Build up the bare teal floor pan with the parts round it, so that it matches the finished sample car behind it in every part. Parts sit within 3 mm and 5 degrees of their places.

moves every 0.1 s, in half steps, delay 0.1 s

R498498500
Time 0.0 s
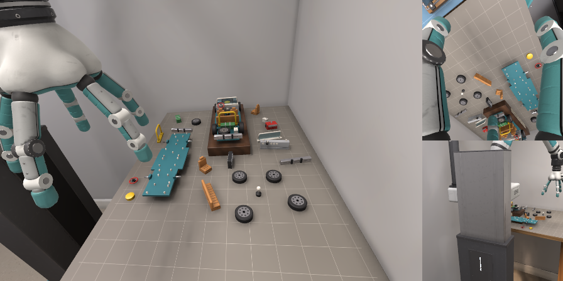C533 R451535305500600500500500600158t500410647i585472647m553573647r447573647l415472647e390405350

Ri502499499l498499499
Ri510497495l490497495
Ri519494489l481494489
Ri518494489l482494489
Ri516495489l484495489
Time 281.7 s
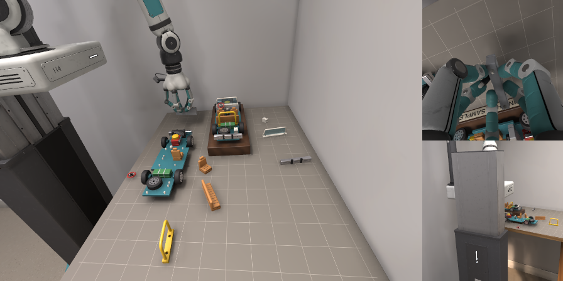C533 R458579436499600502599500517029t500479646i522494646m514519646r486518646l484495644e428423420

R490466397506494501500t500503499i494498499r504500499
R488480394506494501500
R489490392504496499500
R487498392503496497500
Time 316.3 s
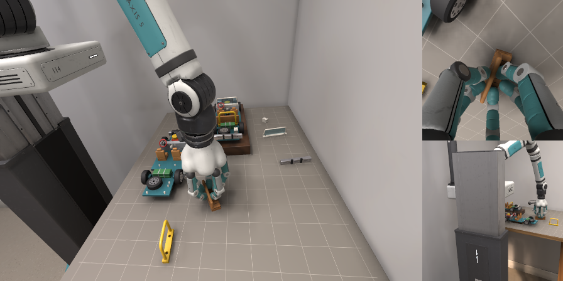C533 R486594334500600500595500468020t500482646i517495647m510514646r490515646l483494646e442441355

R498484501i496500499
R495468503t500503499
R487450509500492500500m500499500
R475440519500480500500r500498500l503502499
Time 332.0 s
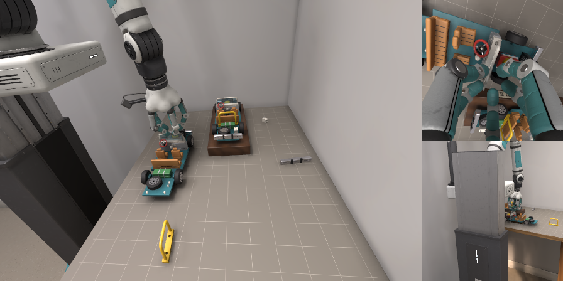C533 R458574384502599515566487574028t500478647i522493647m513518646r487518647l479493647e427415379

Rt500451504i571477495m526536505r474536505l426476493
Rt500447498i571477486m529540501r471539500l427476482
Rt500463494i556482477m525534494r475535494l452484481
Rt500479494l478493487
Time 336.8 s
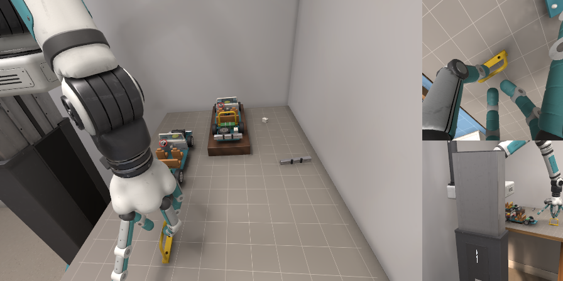C533 R464582304500600501600500500024t500479647i612464630m511516646r488516646l389464631e425432340

R498506500
hold
Rl498499498
hold
hold
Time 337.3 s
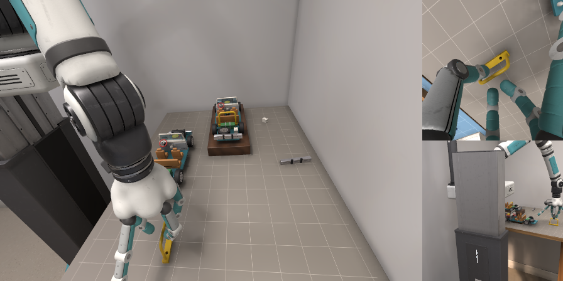C533 R464584304500600501600500500024t500479647i612464630m511516646r488516646l388463630e425434339

hold
hold
R497498503
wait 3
R501502502498500500500
R503508503498498501500
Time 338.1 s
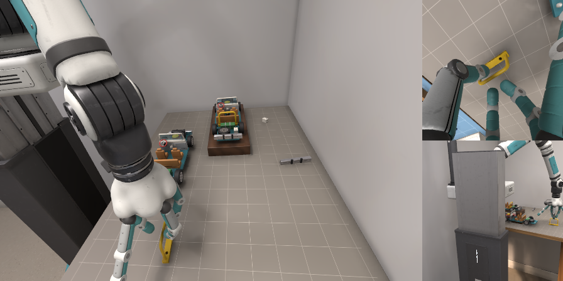C533 R464584304500600501600500500024t500479647i612464630m511516646r488516646l387463629e425434339

R501514502
R500516502t500502500m499499500r500499500
R498510501t500505500m498496500r502497500
Rt500505500
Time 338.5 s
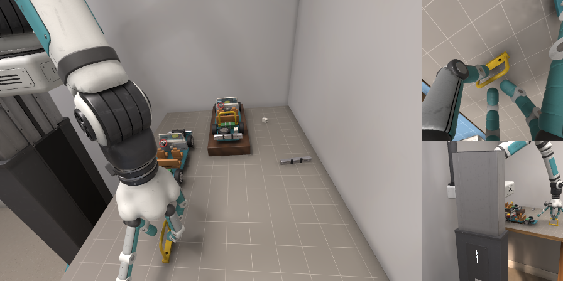C533 R465587304499600500600501501024t500479647i612464630m511516646r488516646l387463629e427436339

R498498500t500505500m497496500r503496500
Rt500505500m497496500r503496500
Rt500504500r503496500
Rt500502499m499498499r501499499
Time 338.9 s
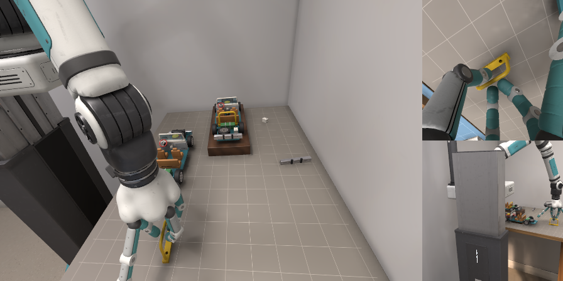C533 R465587304499600500600501501013t500486647i612464630m509512647r491512647l387463629e427436338

Rt500505497i499501501m497496497r503496497l502501502
Rt500502500i501500499m498498500r502498500l500501500
Rt500501500m499500500r500499500
Rt500503498i500500499m498498498r502498498l502500501
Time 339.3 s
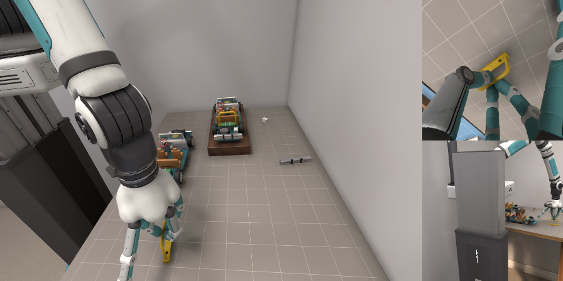C533 R465587304499600500600501501007t500489646i610464632m507509646r493510646l388464630e427436338

Rt500505497i496501503m497496497r503497497l506502505
R498496501t500505497i494502505r503496497
R498484501i495502504l506502505
R498470508500498500500i497501502l506502505
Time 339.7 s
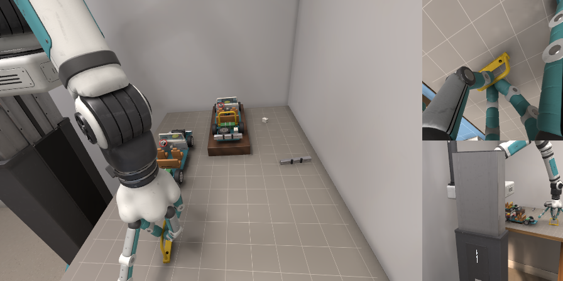C533 R465587304499600500600501501005t500490645i604466637m507508646r493509645l392465633e427436338

R494460525500486500500i498500501m497497498r503497498l506502505
R489456547500472500500l506502504
R485460564500456500500i502499499l506502504
R484468576500444500500l506502504
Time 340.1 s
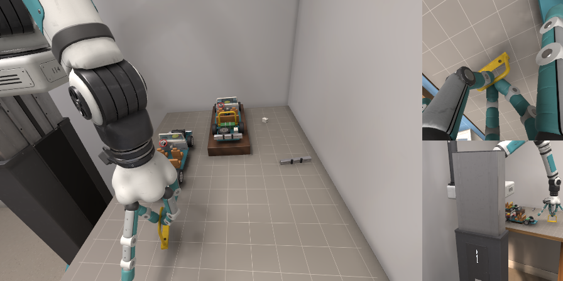C533 R464580309500600500599501511005t500490645i597468642m507508646r493509645l399467639e424429343

R483474580500438500500l507502504
R481478580500436500500
R482482576500436500500
R484484574502438500500l503501501
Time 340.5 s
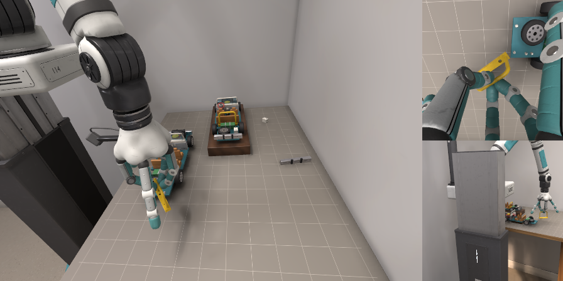C533 R460574326500600499584501554005t500490645i600467640m507508646r493509645l406470643e422420353

R484486574502438500500
R483488572502438500500i499501500l503501501
R483490570500440500500
R484490566500444500500i498501501
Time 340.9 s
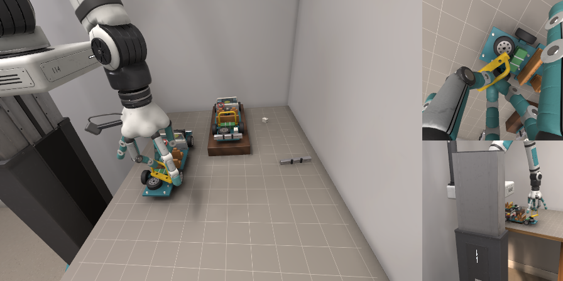C533 R457571342500600499550501586005t500490645i599468640m507508646r493509645l410471644e421415362

R486492558502452500500i495502503
R487494546502462500500i494502504
R491502531500476500500
R493510519500488500500
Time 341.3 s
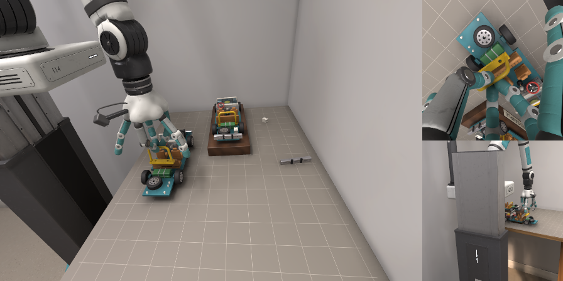C533 R454570355500600499516501599005t500490645i595469643m507508646r493509645l411471645e420412369

R496510507502494500500i499500500
R498502501
hold
R498498500i499500500
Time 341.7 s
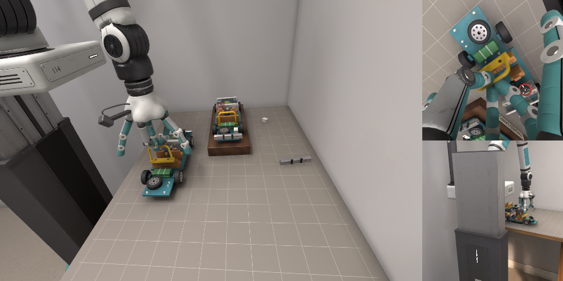C533 R454571357499600500509500600005t500490645i592470644m507508646r493509645l411471645e421413370

Ri498501501
hold
hold
R499500498
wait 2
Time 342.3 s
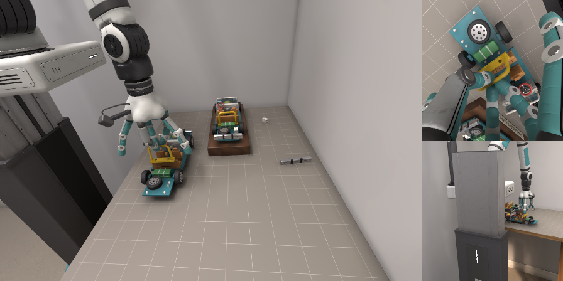C533 R454571357499600500509500600005t500490645i590471645m507508646r493509645l411471645e422413370

hold
R498508500500502500500
R498516500
R498520500500502500500
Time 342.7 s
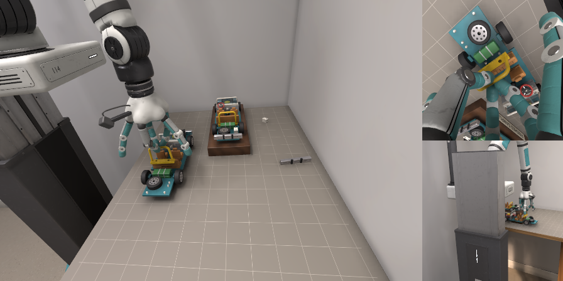C533 R454573357499600500510500599005t500490645i590471645m507508646r493509645l411471645e422414369

R498520500500504498500
R498520501
R496518501
R498516500498502500500
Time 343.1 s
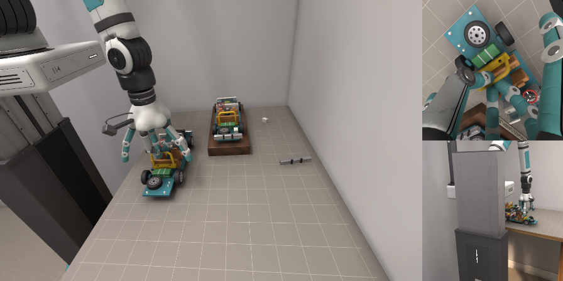C533 R454577357500600500512500599005t500490645i590471645m507508646r493509645l411471645e426417368

R498512500
R498510500500500500500
R498508500
R498504500
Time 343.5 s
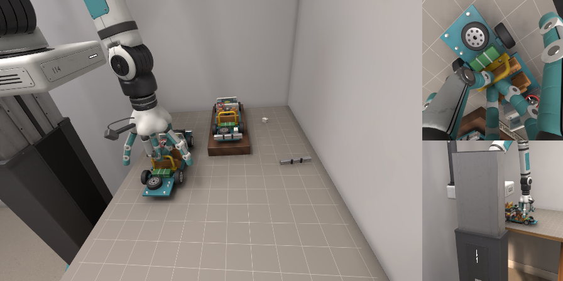C533 R454580357500600500513501599005t500490645i590471645m507508646r493509645l411471645e428419367

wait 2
Rt500502499i499500500m498499499r502498499
Rt500499500i501500500m500499500r500499500
Ri501500500m500501500r500501500
Rt500499500m501501500r499501500
Ri499500500
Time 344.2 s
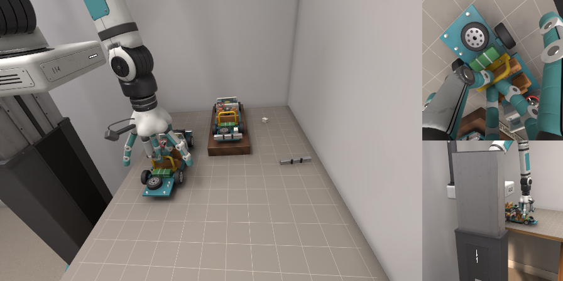C533 R454581357500600500513501599007t500489646i591471645m507509646r493509646l411471645e429420367

Rt500499500m501501500r499501500
Rt500495500i501500499m503504500r497504500l498499499
Rt500493500i512496493m504506500r497505500l489496494
Rt500494501i515495491m503505501r497505501l484495491
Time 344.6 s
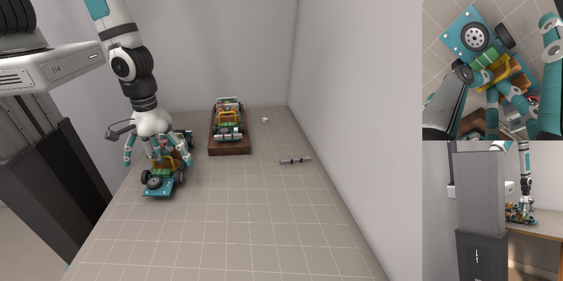C533 R454581358500600500513501599010t500487646i590471645m508510646r491511645l410471645e429420367

Rt500496501i515495490m502504501l485495490
Ri512496491l488496491
R498496500i509497493l491497493
R500488498
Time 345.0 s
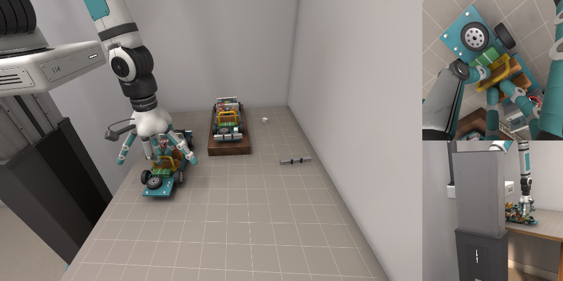C533 R454581357500600500513501599022t500481646i607466635m511515646r489515646l394465635e429420367

R504478499l497499497
R520476501500504500500t500496500i501499498m502503500r498503500
R545480502500514500500t500493500i502499498m504506500r496506500l499500499
R573486503500528500500t500492500m505506500r495507500
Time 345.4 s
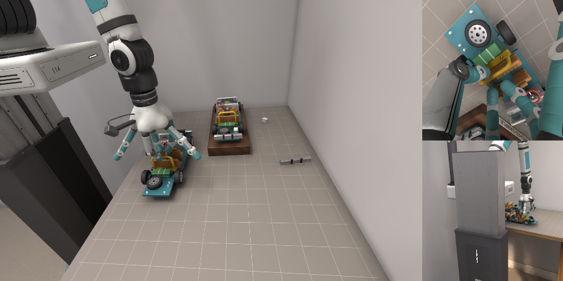C533 R456577357500600499514501599024t500480646i611464631m512516647r488516646l388464630e427418368

R593490506500540500500i503499497
R605494507500548498500
R608496505500554498500
R606498505502556500500
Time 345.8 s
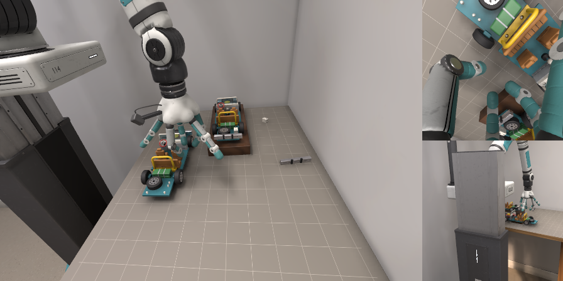C533 R475575359500600499541501591039t500472646i612464630m516522647r484523646l387464629e432421371

R606502505502556499500
R608506505500556498500
R608508505500558498500
R606510505500558498500
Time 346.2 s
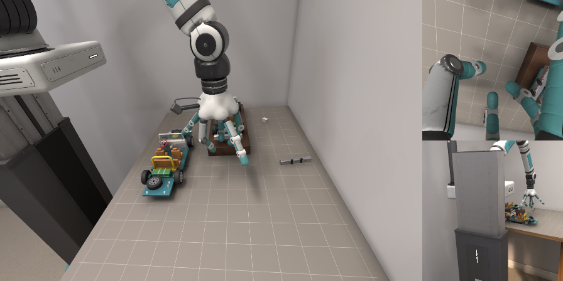C533 R499576360499600500575501566040t500472646i611464631m517522647r483523646l387464629e441431373

R604514502500558498500
R602522504500554498500
R598530505500550498500
R585538504500542498500
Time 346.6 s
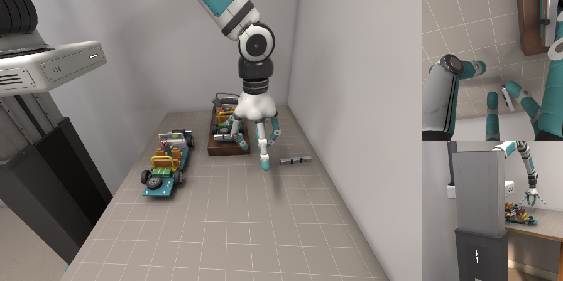C533 R522579361499600500596501529040t500472646i611464631m517522647r483523646l387464629e450446374

R565544503500530498500
R541544501500516498500
R518540500
R504528499
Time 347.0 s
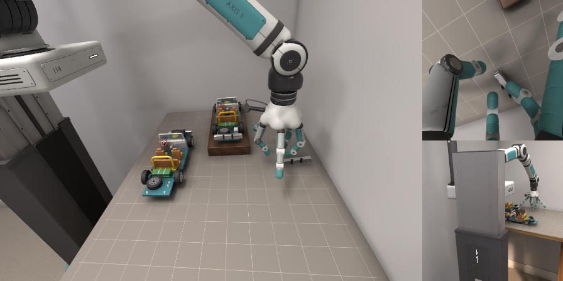C533 R537589362499600500600501505040t500472646i611464631m517522647r483523646l387464629e457465375

R498512500499500498500
hold
R498498500
hold
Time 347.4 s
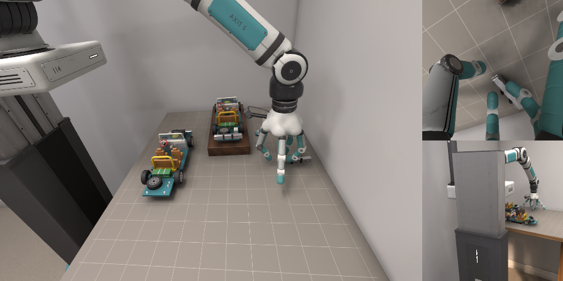C533 R538593362500600500600500505040t500472646i611464631m517522647r483523646l387464629e457469375

R499502498
R499508498500498500500
R499514498
R498522500
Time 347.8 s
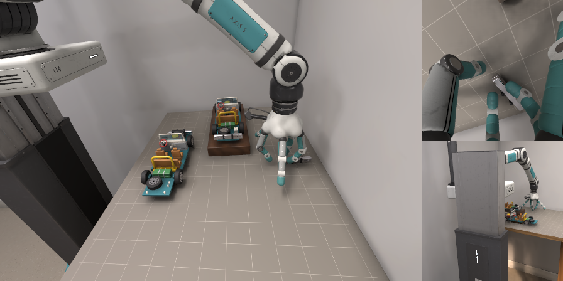C533 R538594361500600500600500506040t500472646i611464631m517522647r483523646l387464629e458470375

R500520500t500503500m498498500r502498500
R502508500t500502499i501500499m499499499r501499499
R502500500t500504499i499500501m498497499r502497499l504501504
R504498499t500502500i502499498m499498500r501498500l500499500
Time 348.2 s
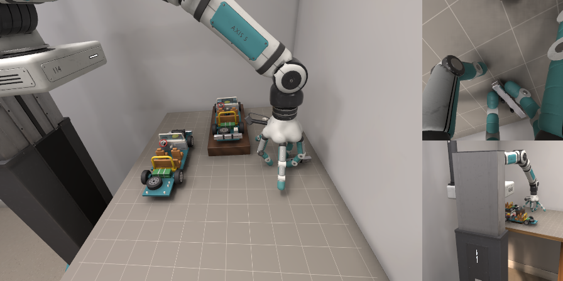C533 R539598361500600500600500506036t500474646i611464631m515521646r484522646l387464629e458474375

R502498499t500503501m498497501r502497501l499500499
Rt500503501m498497501
Rt500504500i501500499m497496500r502497500
Rt500504500m497496500r503496500
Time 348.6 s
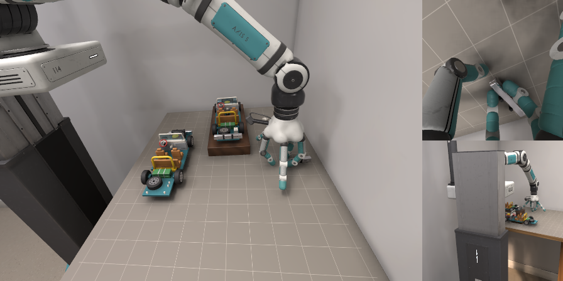C533 R540598361500600500600500506030t500478647i612463630m514518647r486519647l389464631e458474375

Rt500502499m498498499r501498499l498499498
Rt500502498i498501501m498498498r502498498l501500500
Rt500504498i497501502m497497498r503497498l502500502
Ri497501503l503501503
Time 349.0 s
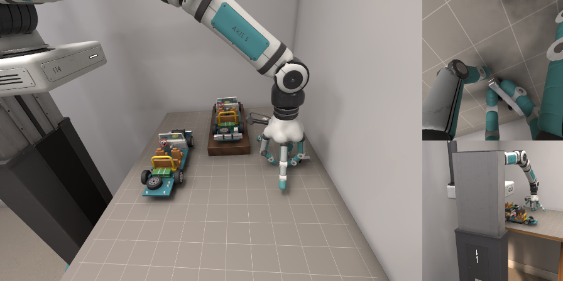C533 R540598361500600500600500506024t500481645i609465633m512515646r487516646l391465633e458474375

Rt500502500i499500501l502500501
Rl502501501
hold
Ri499500500l499500499
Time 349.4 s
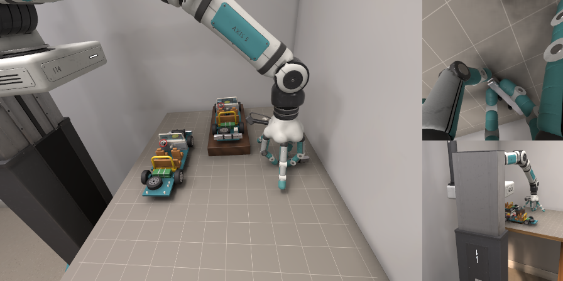C533 R540598361500600500600500506020t500484645i606465635m512514646r487515646l397466638e458474375

Ri499500500
hold
R498496500i496502503
Ri495502504
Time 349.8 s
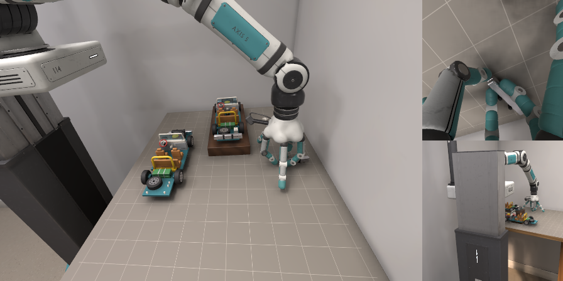C533 R540598361500600500600500506020t500484645i605466636m512514646r487515646l399467639e458474375

R496494499502502500500
R491494496502508500500
R483494492500516500500
R476494488500522500500
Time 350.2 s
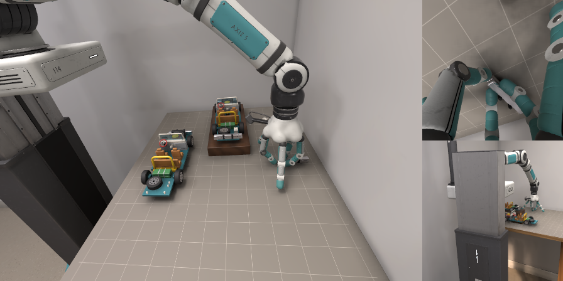C533 R538597361500600500600500501020t500484645i600468640m512513646r487515646l399467639e458473374

R469494484500528500500
R461496482500536500500
R458498480500540500500
R458498480500540500500
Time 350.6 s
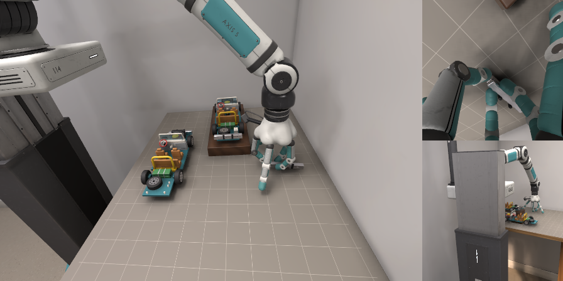C533 R532596358500600500598500478020t500484645i600468640m512513646r487515646l399467639e457467372

R460498480500540500500
R461498482500536500500
R467498484500530500500
R472502487500526500500
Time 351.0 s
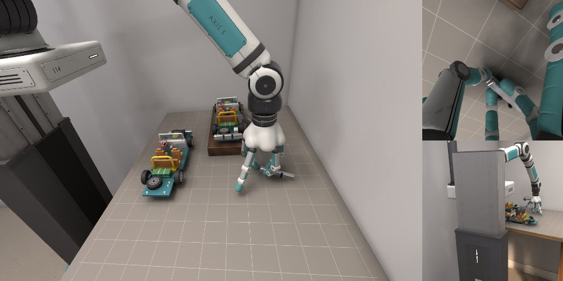C533 R523596354500600500587500452020t500484645i600468640m512513646r487515646l399467639e455460370

R480504491500518500500
R487504493500512500500
R491502496500508500500
hold
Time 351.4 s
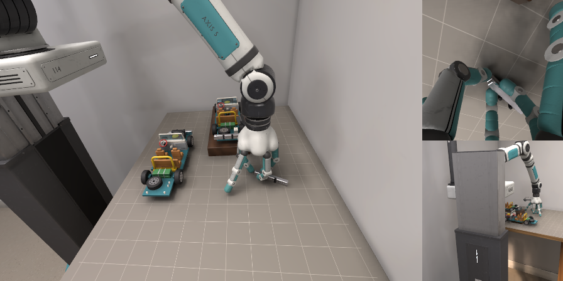C533 R520597352500600500580500441020t500484645i600468640m512513646r487515646l399467639e454459368

hold
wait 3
Rt500499500i501500499m498500499l498499498
Rt500496501i506498495m500503500r500502500l496498497
Rt500492502i511497492m502506501r498505501l490497492
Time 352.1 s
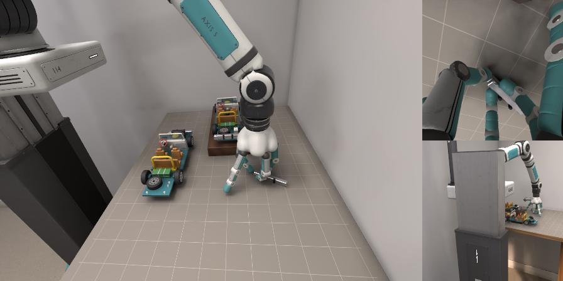C533 R520598352500600500580500440020t500484645i600468640m512513646r487515646l399467639e454458368

Rt500491502i512496491m503507501r498506501l491497493
Rt500494501i508497493m503506501r498505501
Rm502503500l496499496
Rl496499496
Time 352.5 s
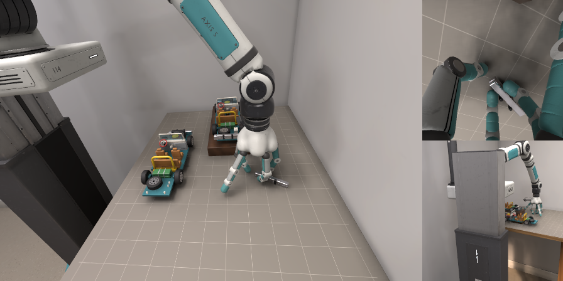C533 R520598352500600500580500440034t500475647i611464631m515520647r485520647l391465633e454458368

hold
Rl498499498
R498494500
R498486500
R498474500l496499496
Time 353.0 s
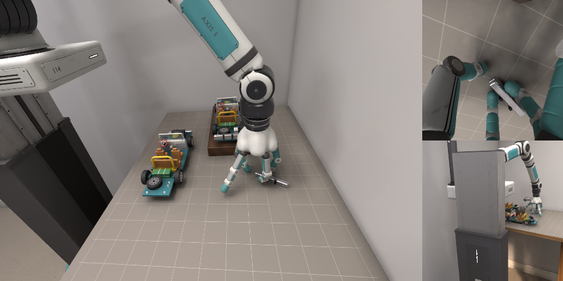C533 R520597352500600500580500440036t500474647i613463629m516521646r484521647l391465633e454458368

R500472498500508500500
R506480493500524500500
R511490490500540502500l498499498
R513494489500554500500
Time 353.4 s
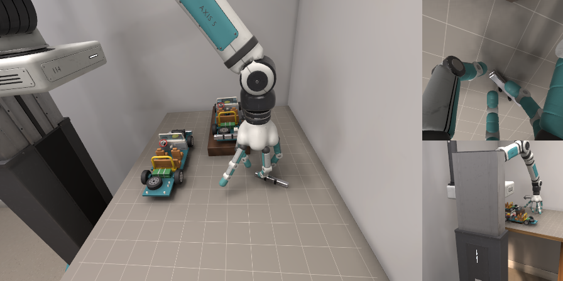C533 R520593351501600500575500434036t500474647i613463629m516521646r484521647l391465633e453455368

R513496489500560500500
R513496489500560500500l496499496
R513496489500560500500t500504500m498498500r503497500
R513496489500560500500t500503499m499499499r502498499
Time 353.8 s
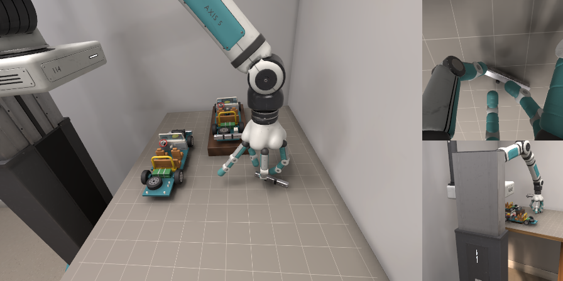C533 R524592349500600500541500409036t500474647i613463629m516521646r484521647l391465633e453458367

R513498489500560500500t500505498i496502504m498497499r503496498l499499499
R513498491500562500500t500501500i501500500m499498500r501498500l496499496
R513496491500560498500t500501500i500501500m499500500r501499500l496499496
R513496489500558498500t500502499i497501503m499499499r501498499l499500499
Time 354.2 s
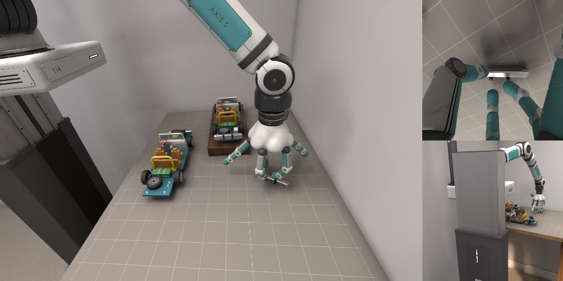C533 R527592346499600500495500400029t500478646i611464631m514519646r487518646l391465633e454461366

R511498490500554500500t500500501i501499499m499499500r500499500l496499497
R510498492500546500500t500502499i500499500r501498499l497499497
R510500492500536500500i498500501m499499500l499499499
R506504493500524500500t500499501i501500499m500500501r500501501l498499498
